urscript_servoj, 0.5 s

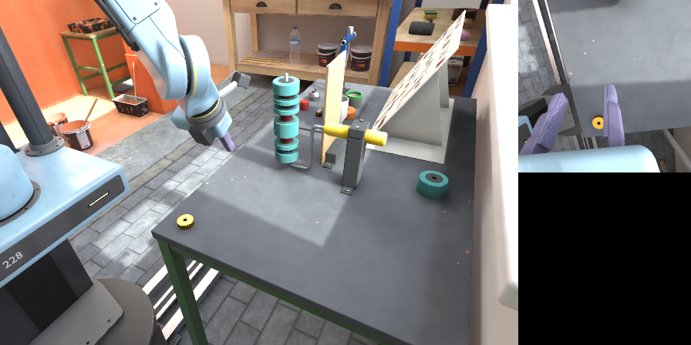R joints -31 28 -4 123 51 34 55, 430 278 140, 0 44 -90, 100 1 1, 46. Torso joints 467. Camera 759 -153 452, -42 70 -58, 87 48 -5
servoj([-0.5353, 0.4955, -0.0674, 2.1423, 0.8890, 0.5907, 0.9626])
rq_move(93)
set_torso([0.467])

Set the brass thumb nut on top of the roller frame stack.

servoj([-0.7080, 0.5787, -0.2534, 2.2176, 0.4677, 0.4883, 1.0041])
